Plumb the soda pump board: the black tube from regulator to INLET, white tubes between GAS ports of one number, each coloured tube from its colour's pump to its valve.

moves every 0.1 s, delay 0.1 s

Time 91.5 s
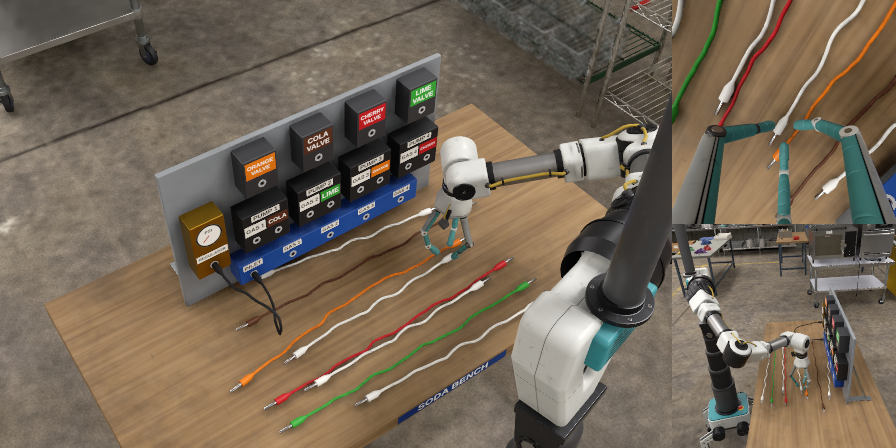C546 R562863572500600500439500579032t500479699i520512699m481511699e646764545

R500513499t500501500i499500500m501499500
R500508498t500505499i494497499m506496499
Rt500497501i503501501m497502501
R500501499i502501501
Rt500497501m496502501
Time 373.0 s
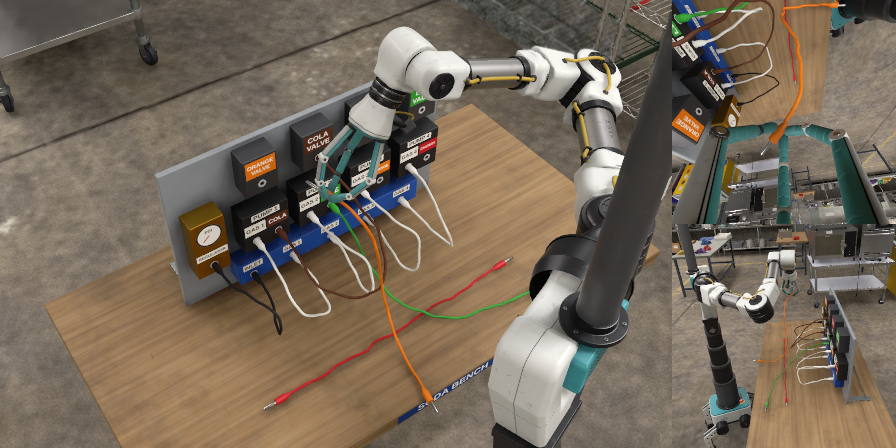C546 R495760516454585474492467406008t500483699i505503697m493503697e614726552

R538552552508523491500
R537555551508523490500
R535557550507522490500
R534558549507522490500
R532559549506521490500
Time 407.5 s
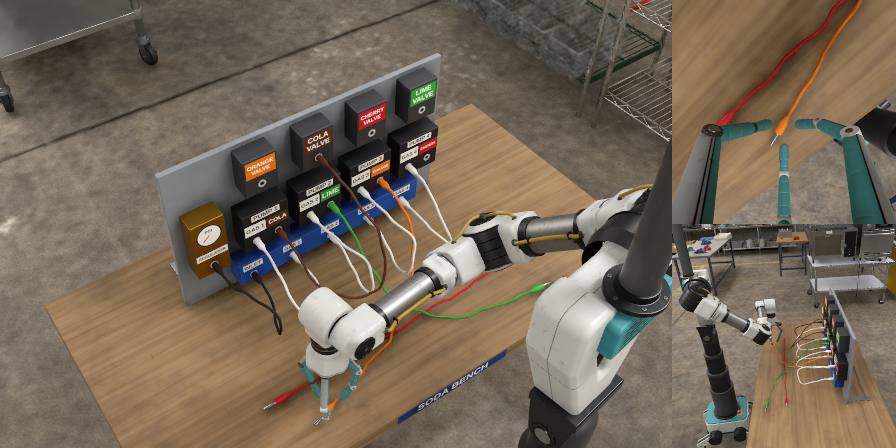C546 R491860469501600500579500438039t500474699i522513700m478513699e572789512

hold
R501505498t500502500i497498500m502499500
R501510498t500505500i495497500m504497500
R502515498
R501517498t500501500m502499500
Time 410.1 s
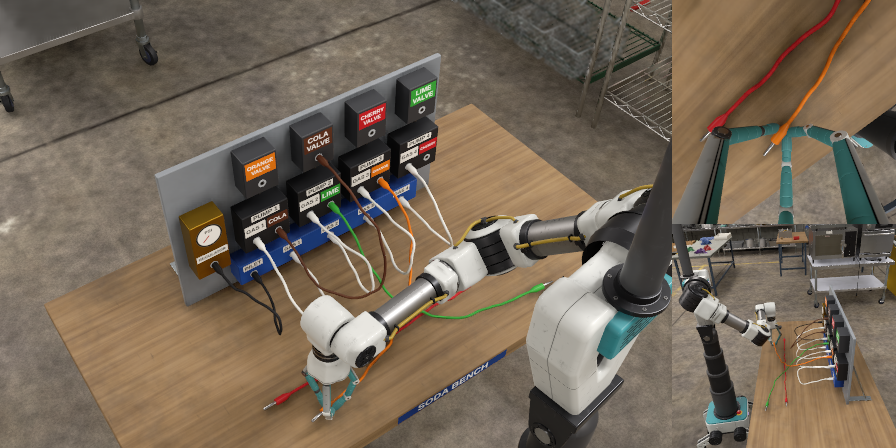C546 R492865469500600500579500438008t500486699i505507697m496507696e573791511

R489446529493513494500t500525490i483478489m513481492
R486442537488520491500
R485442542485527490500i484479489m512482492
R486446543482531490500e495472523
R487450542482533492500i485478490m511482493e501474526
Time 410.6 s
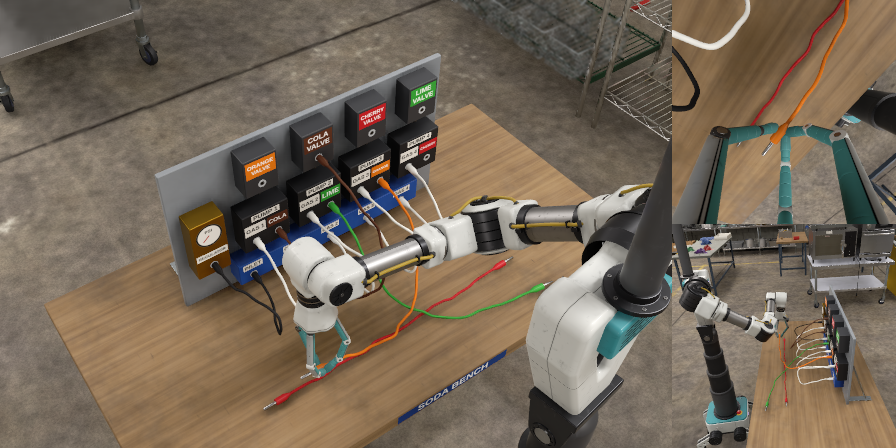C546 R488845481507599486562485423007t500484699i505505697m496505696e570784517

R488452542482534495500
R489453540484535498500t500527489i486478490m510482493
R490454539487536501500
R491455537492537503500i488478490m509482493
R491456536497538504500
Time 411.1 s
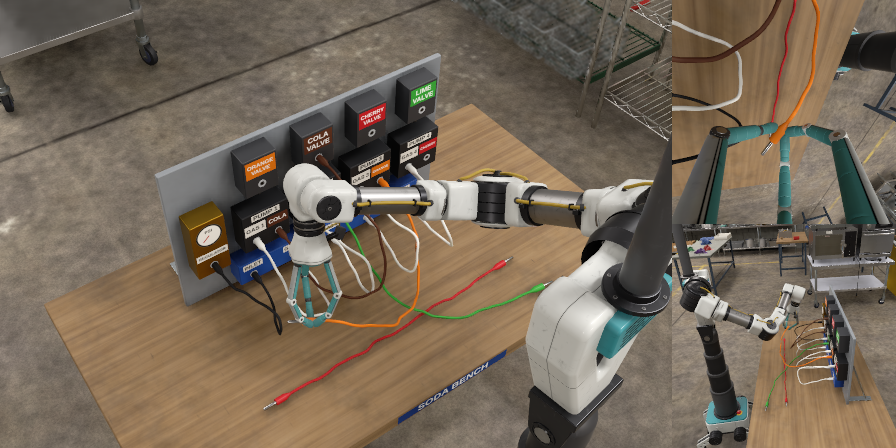C546 R483826496498593463521464409007t500483699i504504697m495504697e574777527

R491457535502538504500
R490457533506538504500i489478491m508483494
R489458531510537503500
R488459531513537501500t500529489i490477491m507482494
R486459531516536498500e486472508
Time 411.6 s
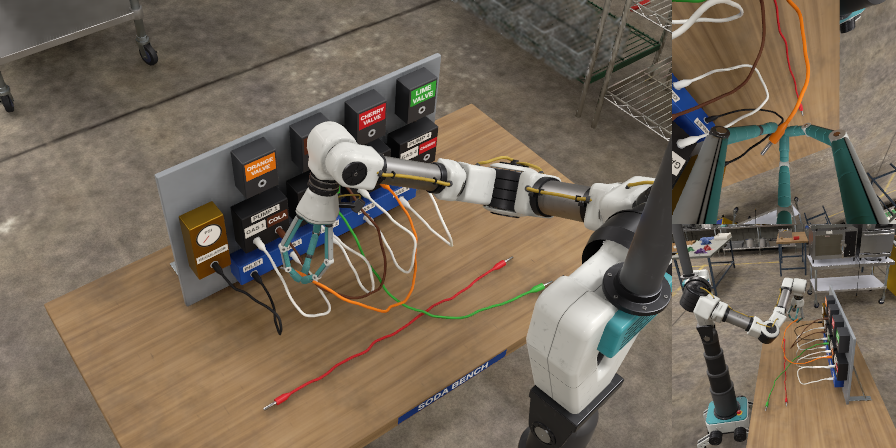C546 R478810511476594474475469408007t500483699i505504696m495504697e581776533

R484460533517535496500e479458510
R481463536518534494500i490479492m506482494e473444511
R478466539517532493500e469435508
R476473541514527493500e469438502
R476480540511521494500e470451494
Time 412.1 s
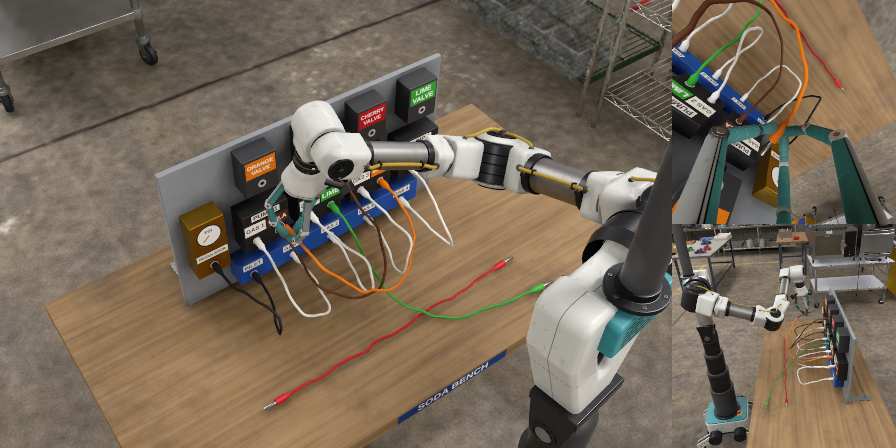C546 R472796528479598507434491425007t500483699i505503697m494503697e573760537

R479490534507513496500e477469491
R483496526504507498500e485482492
R490499516
hold
hold
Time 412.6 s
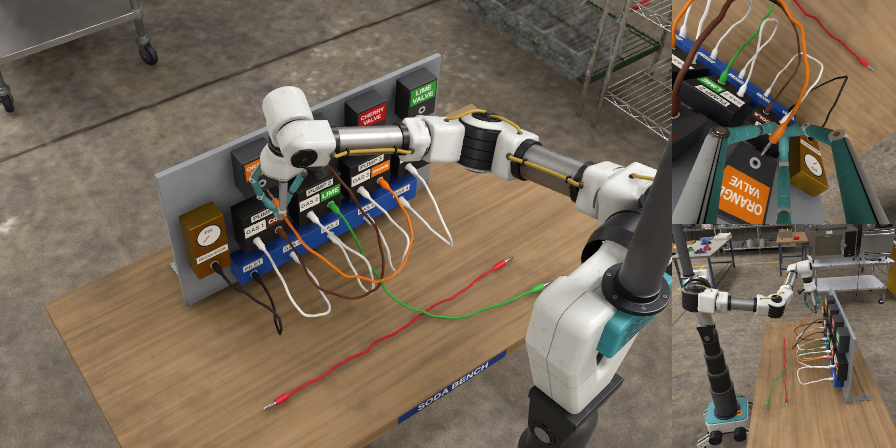C546 R465793541486598517423500436007t500483699i505503696m494503697e565746535

Rt501530488m506482494
hold
hold
hold
hold
R500498497
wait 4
R498497501499498498500
R497495504497496497500
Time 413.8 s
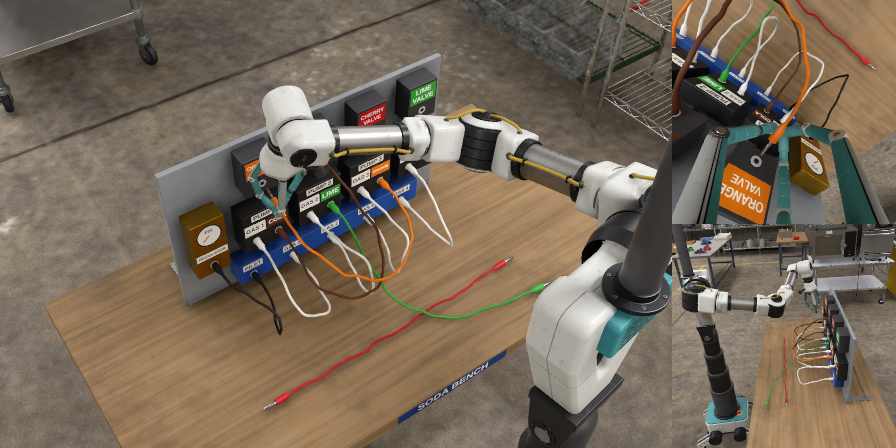C546 R465793541486597517423500436007t500483699i504503696m493503697e564746535

R496494505t501531487i491480492
R495496506498498498500
R495497505
R495498505
R496498504
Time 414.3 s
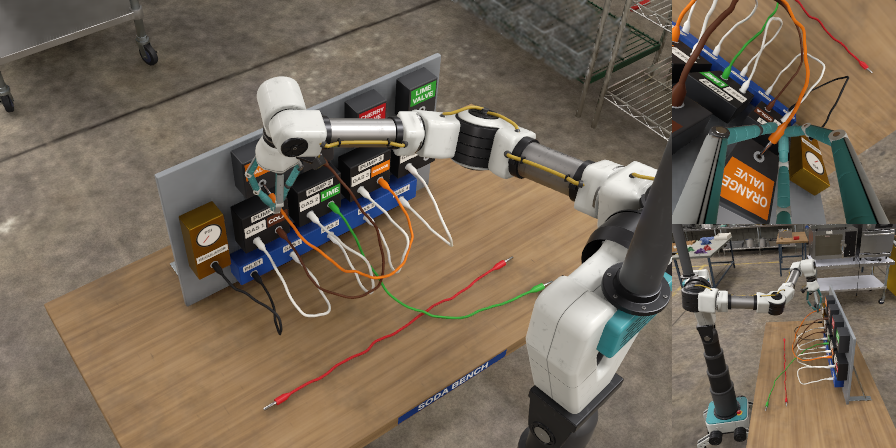C546 R464792543488598514426500433008t500483699i504504696m493503697e562743534

R497498503
R499496501501500501500
R500494499502500502500
R500492498
R500490498503500503500
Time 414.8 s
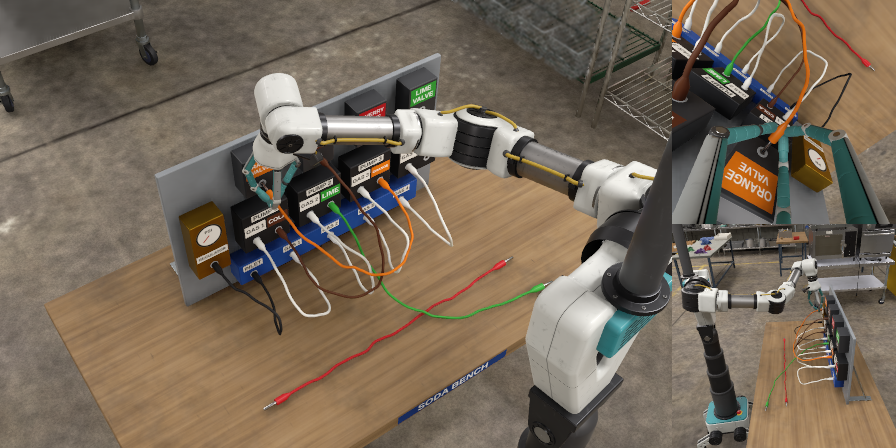C546 R463791545487598514426500433008t500483699i504504696m493503697e561742533

R500490499503500503500i492480493m507482494
R500490499503500503500
R500492499
hold
hold
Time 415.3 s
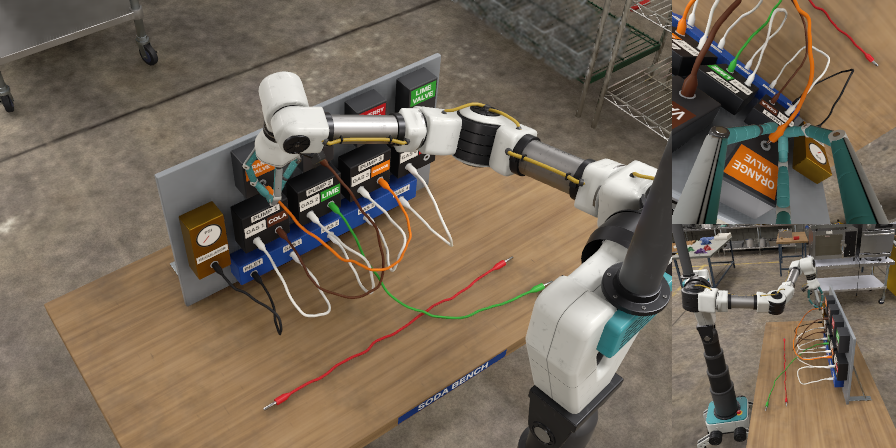C546 R463788545484597518426500433008t500483699i504503696m492503697e563742535

hold
R499499499t500543478i488477490m514479490
R499501500t500553470i475470481m527472481
R498501501t500550472i473468479m529471479
R496501503t500546476i474466479
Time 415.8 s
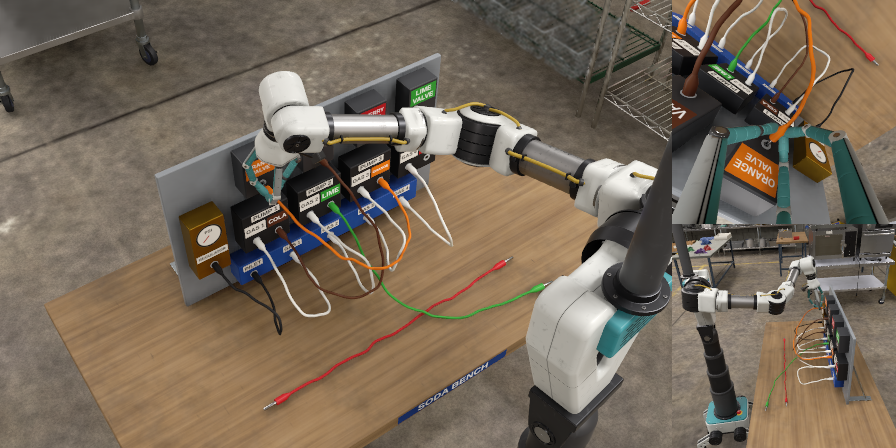C546 R463788545484597518426500433007t500485698i503505696m493504697e563742535

R495500506t500546475i475466479m528470480
R494499508
R493498509i476465479m526471481
R493498510
hold
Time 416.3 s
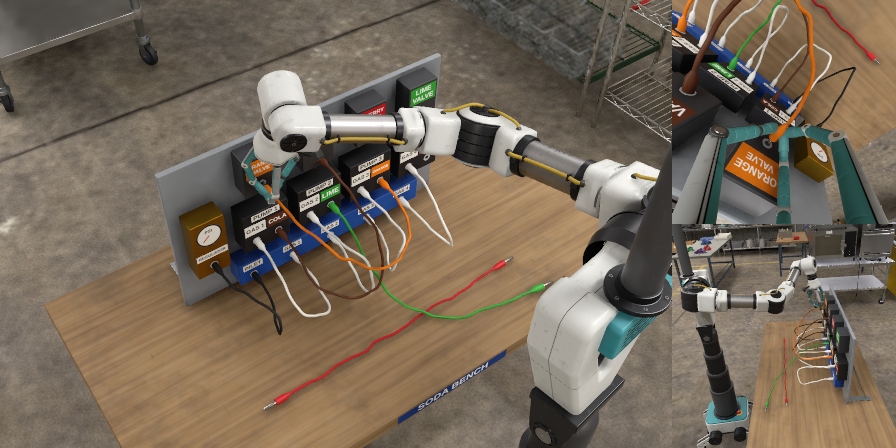C546 R462788547484597518426500433006t500484698i503504696m494503697e562741534

Ri475467480m524470482
hold
hold
R499498502t500526490i485486492m514487493
R501498499502500501500t500499500i499500500m500500501
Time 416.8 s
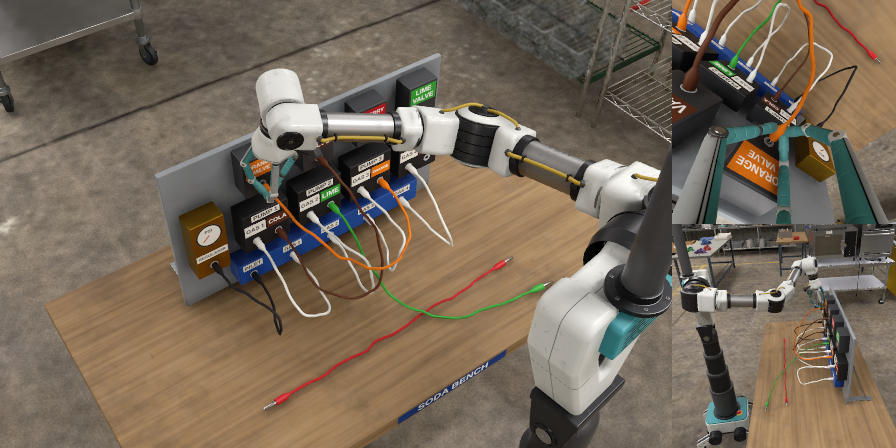C546 R461788548484597517426500433006t500483698i504504696m495503697e561741533

R502499498504500503500i501500500m499500500
R503499496507501506500t500498500
R505501494511502510500i500499499m499499499
R507501491516503514500
R508502489521503518500t500501500
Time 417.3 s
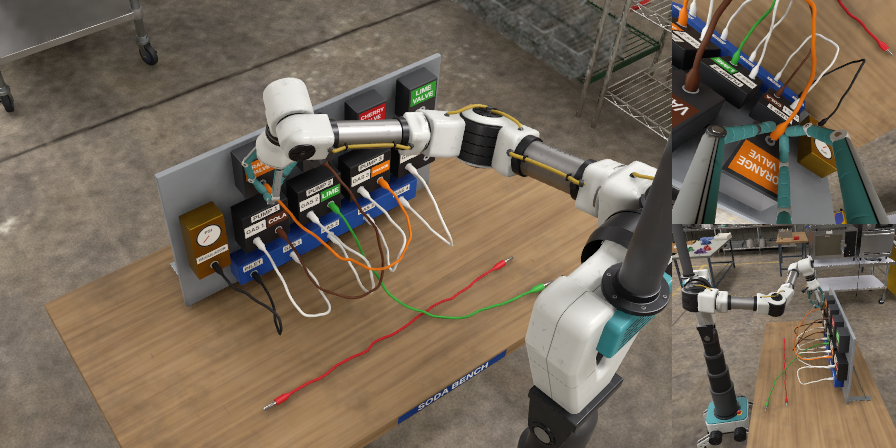C546 R461788548478594526425500434012t500480699i506506697m493504697e565744536

R509504488524504521500t500502500
R510505487527504523500t500501500i500498500
R510506487528504524500
R510507488529504524500e519527503
R509508489529504524500t500501499m501498499
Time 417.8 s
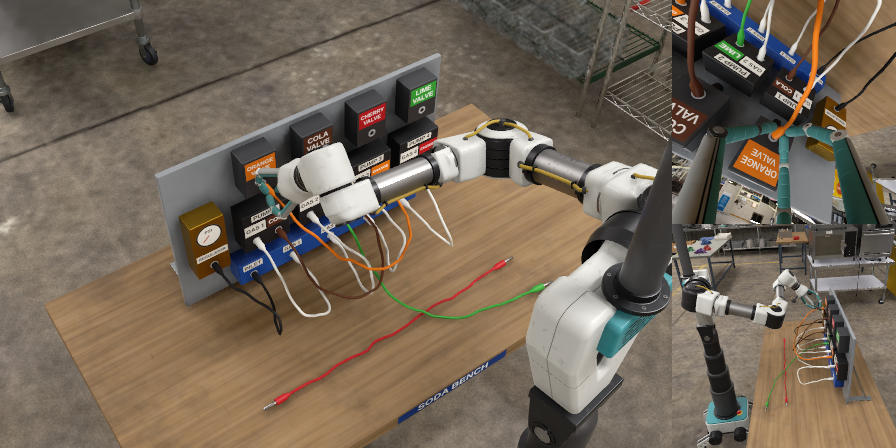C546 R463788546457570557421501439011t500481699i505505697m492505697e575755540

R507508490527504522500t500503499i500498499m502498499
R506507491525504520500t500504500i500497499
R505505492521503516500
R504504493518503513500
R503502494512502508500i500497500
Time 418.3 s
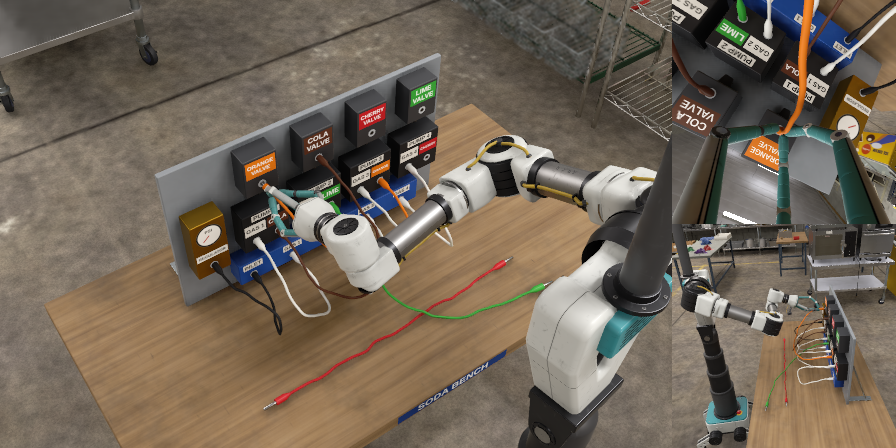C546 R465789545447534578418500443007t500485698i505505697m493503697e579765539

Ri500496499
R501499497503500502500t500499500i506499500m495504501
Rt500498501i509501502m493505503
Rt500497501i511502502m493505502
Ri505504502m496503502
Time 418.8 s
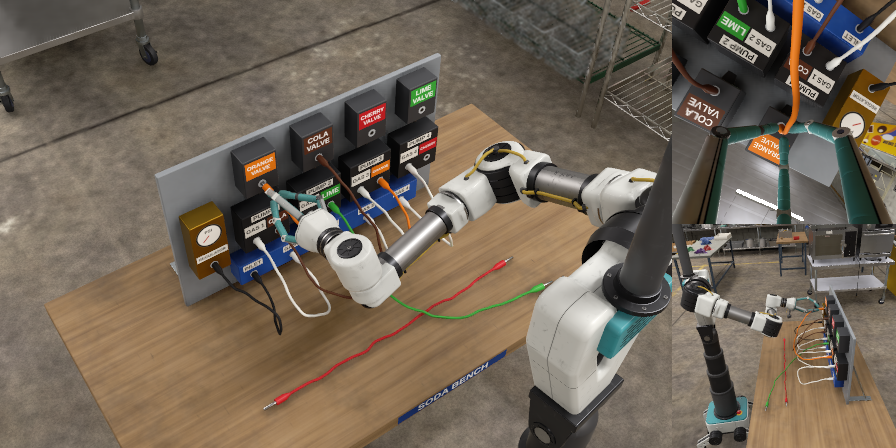C546 R465789544446524581417500444017t500484699i513505698m488507698e578767537

R499499499t500502500i498501501m501499501
Rt500504501m503498501
R499499500t500504500i496499500m504497500
Rt500505500i496498500m505497500
R499499500t500506500i496498500m505497500
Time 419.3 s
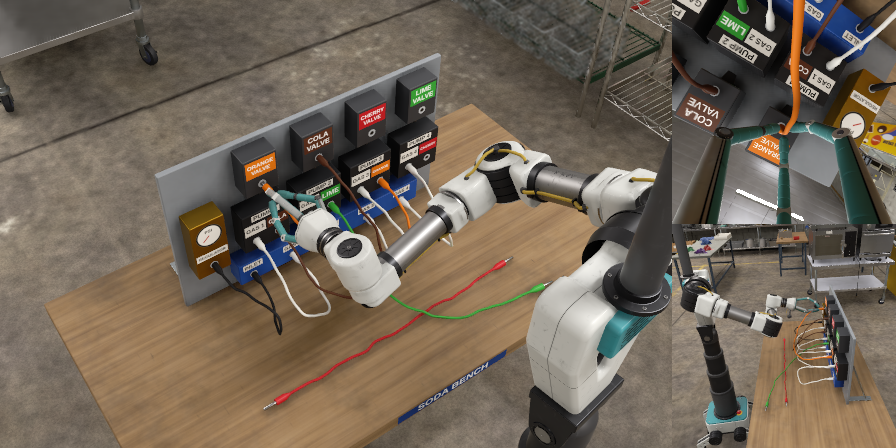C546 R465789544446524581417500444014t500487700i512507699m489506700e578767537

R498499500i496498500m505497500
Rt500505500i496498500m505497500
R498499500t500500499i496498500m501500499
Rt500500499i495497500
Rt500505498i496498498m506497498
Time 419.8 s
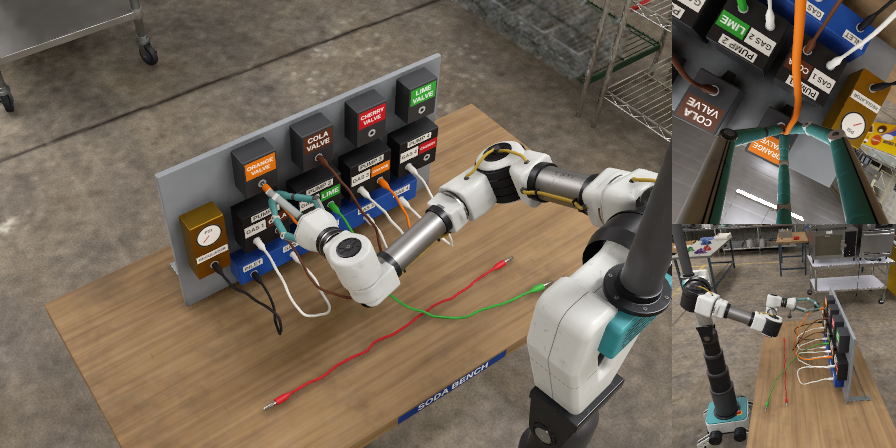C546 R465789544446524581417500444005t500491700i508505700m493504700e578767537

Rt500511497i489494495m513493495
Rt500512496i488493494m514492494
Rt500512496i486492494m515491494
Rt500513495i485491493m516490493
R499500500t500514495i484490493m517490493
R498500501t500515495i482490492m519489492
R495500505t500516494i481489491m520488491
R492500509t500517493i479488490m521487490e499494502
R490500513t500513496i485492494m515491494
R488501517t500509498i490495497m510494497
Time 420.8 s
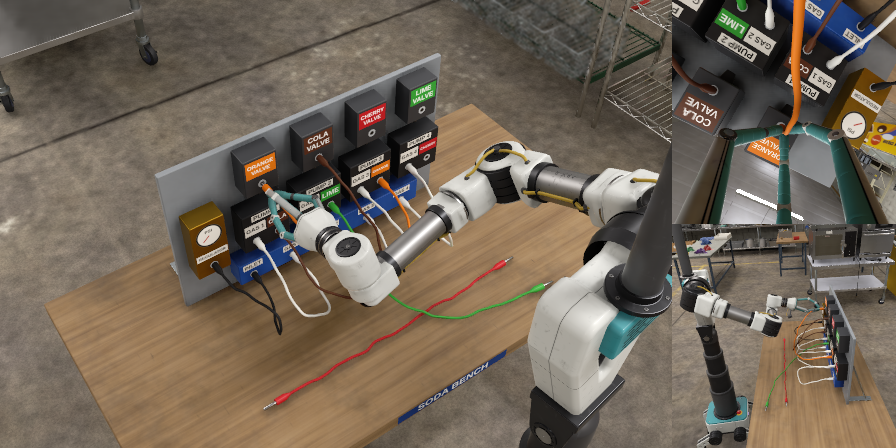C546 R465789545446524581417500444003t500492699i508504699m495503699e578767537

R486501521
R484502523
R486503521
R489505516
R497507504t500511496i492489495m509495496
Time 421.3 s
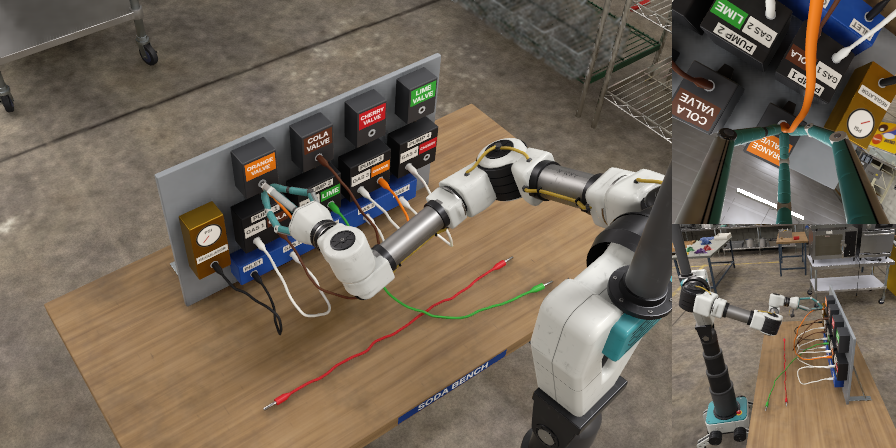C546 R461787549446523581417500444002t500491700i505509700m497502698e577765537

R503507496t500512496i494489496m511496496
R505507492t500513495i493488495m513495495
R507506489t500514495i493487495m514494494
R507506489t500515495i492486495m516493493
Rt500516494i493486495m518493492
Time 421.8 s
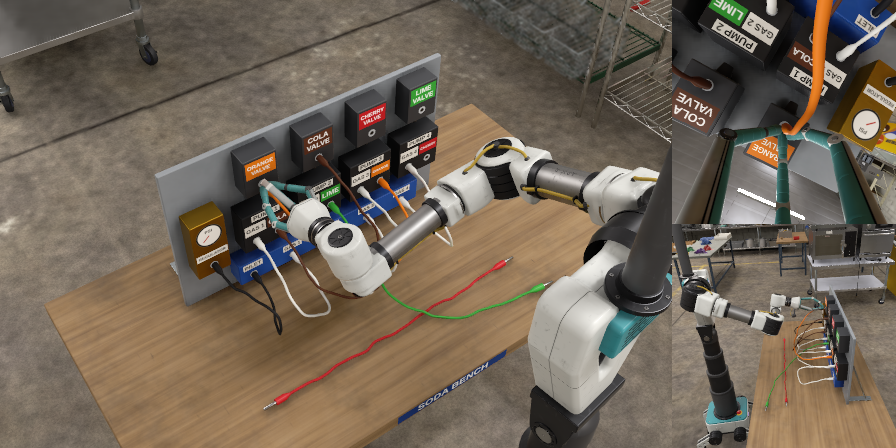C546 R462787550446523581417500445001t500491700i499508698m496500699e578765537

Rt500517494i491486494m519493492
Rt500518493i490485493m520492491
Rt500519492i489484492m521491490
Rt500520491i488484491m523491489
R500499498500500500500t500521491i487483491m524490488
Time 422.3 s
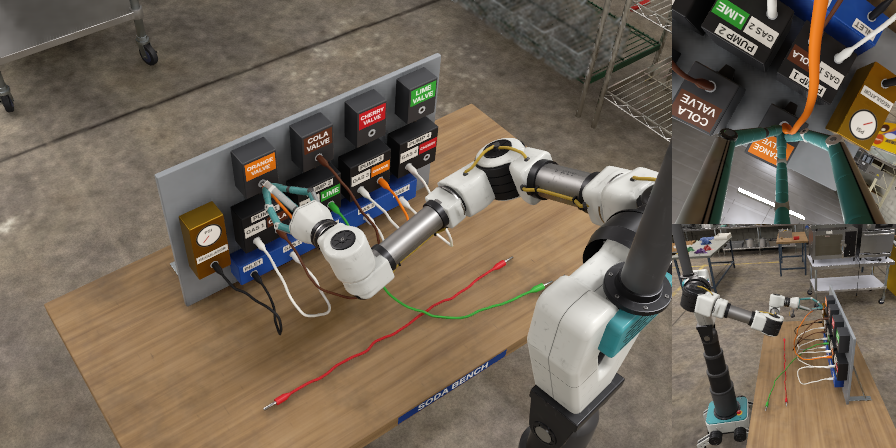C546 R463788549446523581417500445001t500492700i496507697m496498698e578766537

Rt500522491i487483491m525490488
Rt500523490i485482490m526489487
Rt500524490i484482489m527489486
Rt500525489i483481488m529488485
R500499498t500526488i482480487
Ri481480486m530487484
Rt500527488m531487483
Rt500527487i480479485m532487482
Rt500519491i488486491m522493489
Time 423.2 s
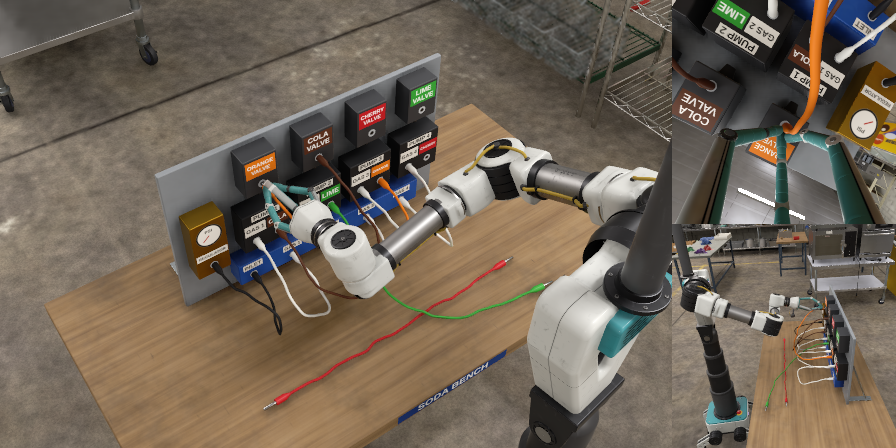C546 R463787549446523581417500445000t500493699i495507696m496498697e578765537

Rt500504497i503495499m505503498
Rt500493500i513501503m493509502
Rt500487501i518504503m488512503
Rt500486501i518504502m486513502
Rt500493501i516502502m491507501
Rt500499500i509498501m497502500
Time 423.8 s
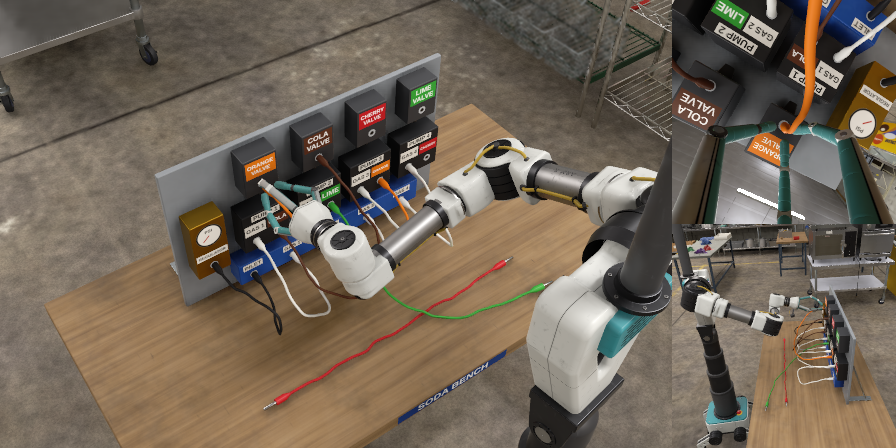C546 R462787548446523581417500444028t500478699i514512699m483511699e578766537

Ri502498500
R500499498t500501500i498499500m501499500
R503502494t500501500
R505505489499500499500t500501500m501499500
R507506487t500501500
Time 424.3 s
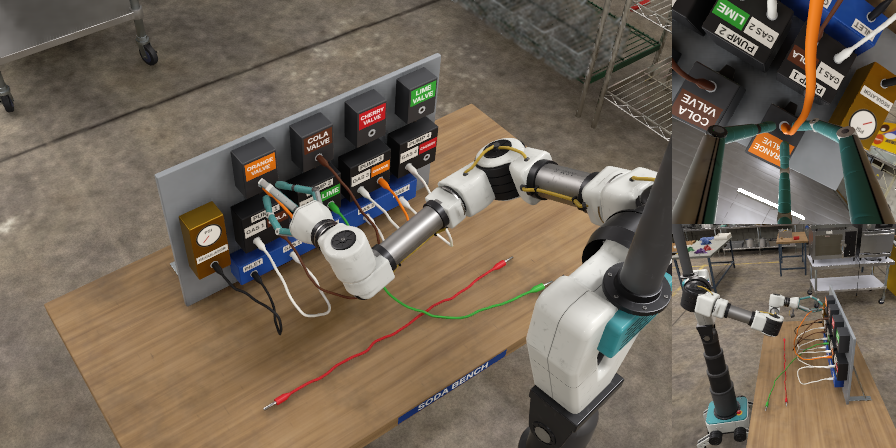C546 R463788548446523581417500445029t500479699i518510700m483511700e578766537

R506503488i499499500m500499500
R505501491t500501500m501499500
hold
hold
R501499497
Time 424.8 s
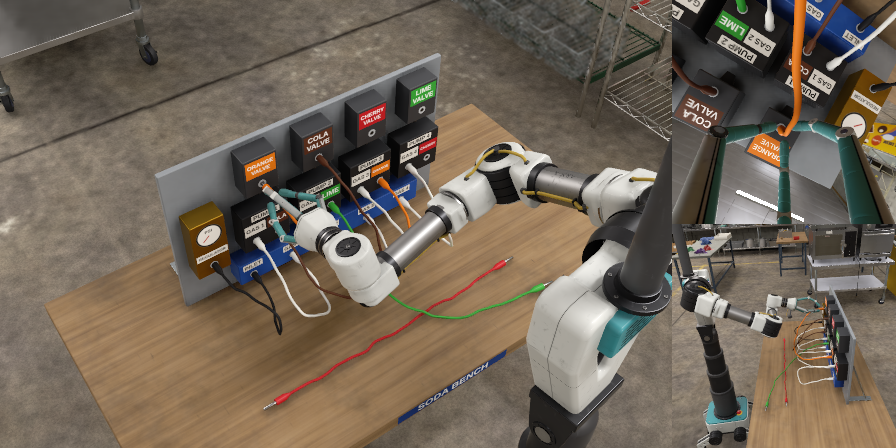C546 R465789545446524581417500445026t500481699i517509699m484510700e578767537

hold
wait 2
Rt500502500i498499500m502498500
R500500498t500504500i496498500m504497500
Rt500504500i496498500m504497500
Rt500504500i496498500m504497500
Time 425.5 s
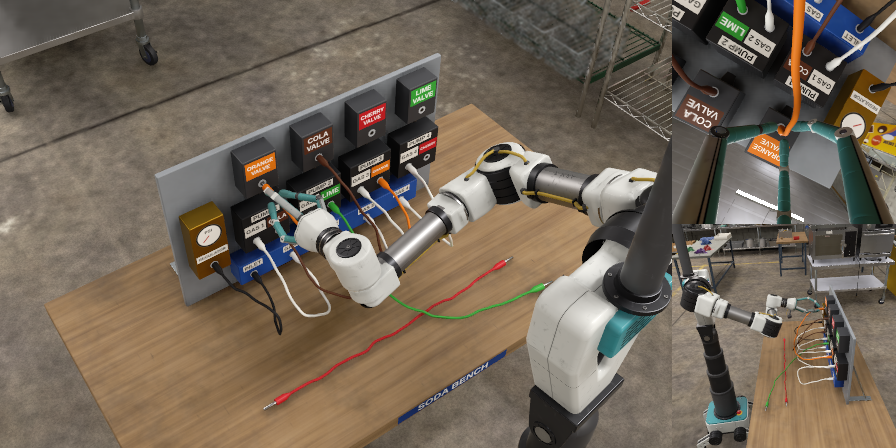C546 R465789544446524581417500445021t500483699i515508699m486508700e579768537

Rt500504500i496498500m504497500
Rt500504500i496498500m504498500
Rt500504500i496497500m505498500
Rt500504500i496497500m505498500
Rt500504500i496497500m500500499
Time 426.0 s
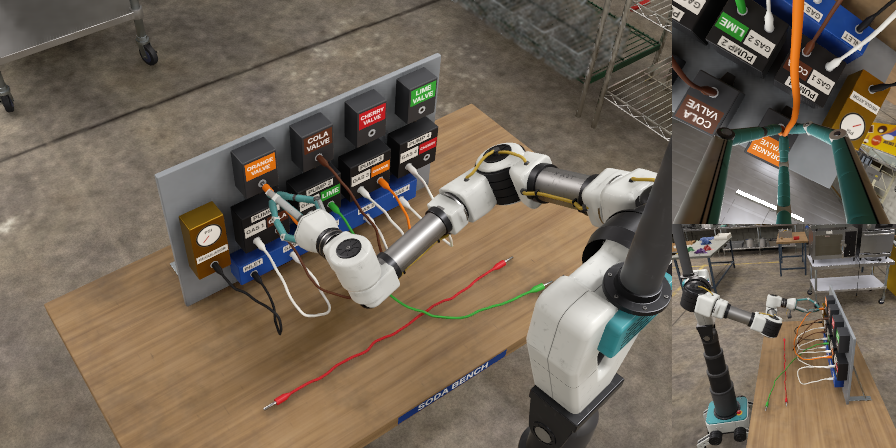C546 R465790544446524581417500445007t500490699i508505699m491505700e578768536

Rt500500501i495498500m500500499
Rt500499500i495497500
Rt500500499i498499499
Rt500507498i493496497m507496498
Rt500511497i490494495m510494496
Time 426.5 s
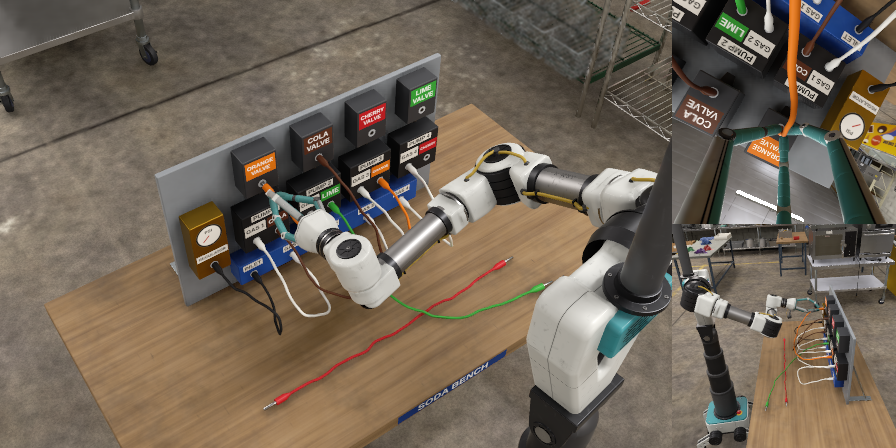C546 R465790544446524581417500445004t500490700i505503700m492505699e578768536

Rt500511497i489494495m511494496
Rt500512496i487492494m512492495
R499499499t500513495i485490493m514491494
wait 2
R497498501t500520491i476485487m523486488
R496497504t500529486i465479478m534480480
R494497508t500532485i462477476m537478478
R492498512
R489499516
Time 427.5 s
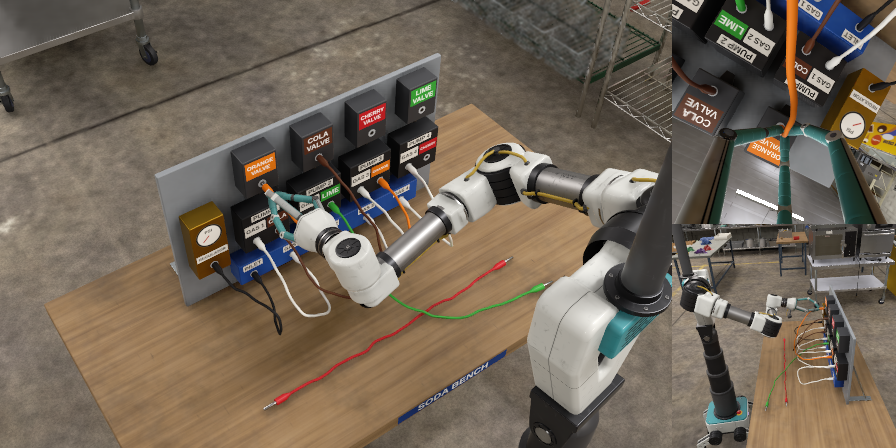C546 R465789544446524581417500444002t500492699i505503699m494505698e578768536

R487499519
R484499523
R483499526e498490504
R483500527
R484500526
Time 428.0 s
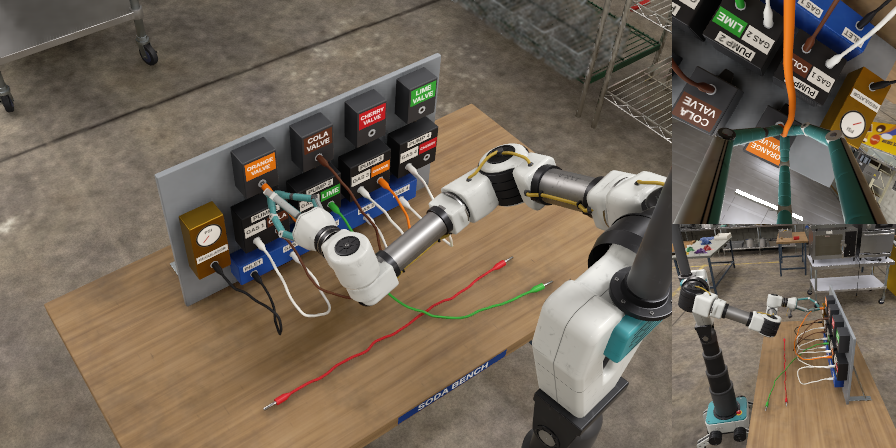C546 R464789545445524580417500444001t500491698i505503699m495504697e578767536

R487500519
R495499509
R497499505
R499499502
R499499502
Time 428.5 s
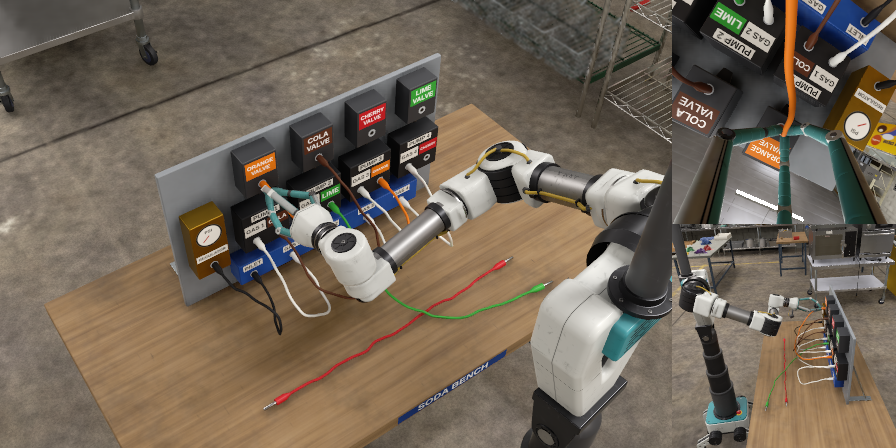C546 R463789547446524580417500444001t500491698i505503699m495504697e578766537

hold
hold
hold
hold
hold
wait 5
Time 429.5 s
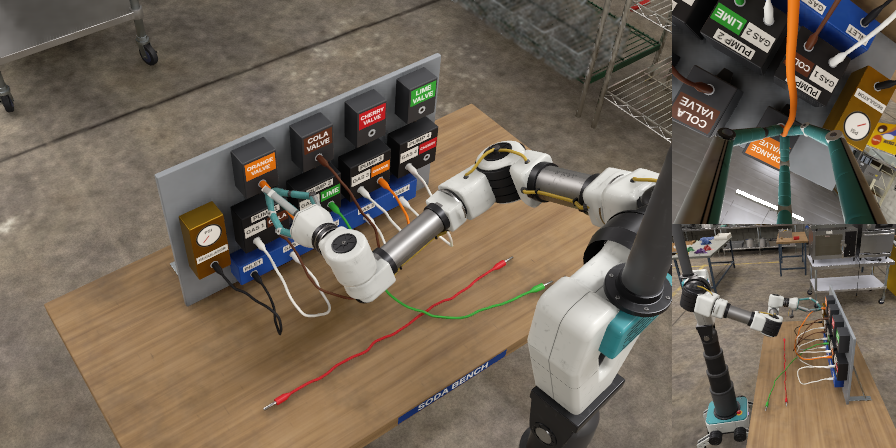C546 R463789547446524581417500444001t500491698i505503699m495504698e578767537

hold
hold
hold
hold
Ri462478477
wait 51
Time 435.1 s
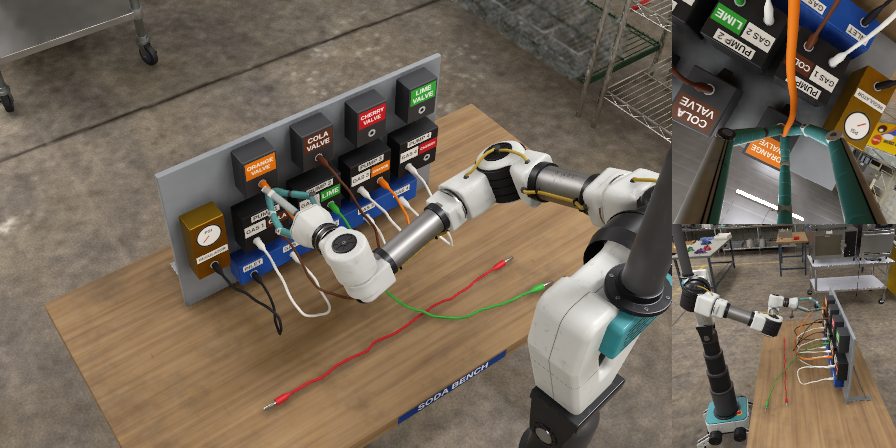C546 R463789547446524581417500444001t500491698i505503699m495505697e578767537

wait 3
Re500495503
Re496483506
Re492469510
Re489460511
Re487455510
Re486453507
